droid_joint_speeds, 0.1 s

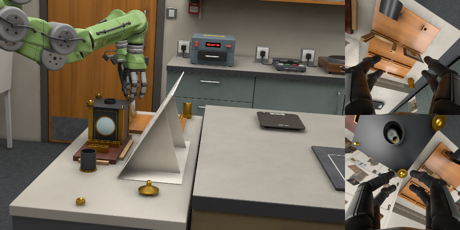R joints -47 53 9 42 131 133 54, 493 249 176, 0 0 -100, -56 83 0, 32, tips 18 -24 146, 18 24 146, -18 23 147, -18 -23 147. L joints 39 -12 64 70 60 -144 -48, 439 468 172, 18 8 -98, -38 92 0, 93, tips 18 54 147, 18 -54 146, -18 -54 147, -18 54 147. Torso joints 763. Base. Camera 768 -1437 543, -7 97 -25, 99 9 6

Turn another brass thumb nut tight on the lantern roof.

[-0.06, -0.08, 0.24, -0.21, 0.03, -0.05, -2.03, 0.75, 0.000, 0.000, 0.000, 0.000, 0.000, 0.000, 0.000, 0.000, 0.000, 0.000, 0.000, 0.000, 0.00, 0.00, 0.00, 0.00, 0.00, 0.00, 0.00, 0.26, 0.000, 0.000, 0.000, 0.000, 0.000, 0.000, 0.000, 0.000, 0.000, 0.000, 0.000, 0.000, 0.000, 0.000, 0.000, 0.00]
